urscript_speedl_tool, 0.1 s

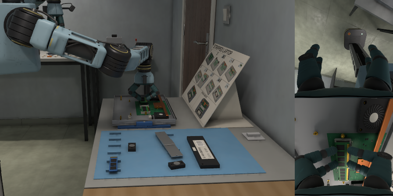R -13 395 1297, 0 100 0, 100 0 8, 19, tips 19 -20 109, 19 14 108, -19 14 108, -19 -20 109. L -409 121 1429, 0 100 0, 44 0 -90, 112, tips 19 66 131, 19 -66 131, -19 -66 131, -19 66 131. Base. Camera 427, 0 28 96, 100 0 0

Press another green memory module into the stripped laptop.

speedl(in_tool([-0.003, 0.004, 0.001, 0.00, 0.00, 0.00]), a=5) # right
rq_move(246) # right
set_thumb([0.000, 0.000, 0.000]) # right
set_index([0.000, 0.000, 0.000]) # right
set_middle([0.000, 0.000, 0.000]) # right
set_ring([0.000, 0.000, 0.000]) # right
speedl(in_tool([0.000, 0.000, 0.000, 0.00, 0.00, 0.00]), a=5) # left
rq_move(0) # left
set_thumb([0.000, 0.000, 0.000]) # left
set_index([0.000, 0.000, 0.000]) # left
set_middle([0.000, 0.000, 0.000]) # left
set_ring([0.000, 0.000, 0.000]) # left
set_base([0.000, 0.000, 0.00])
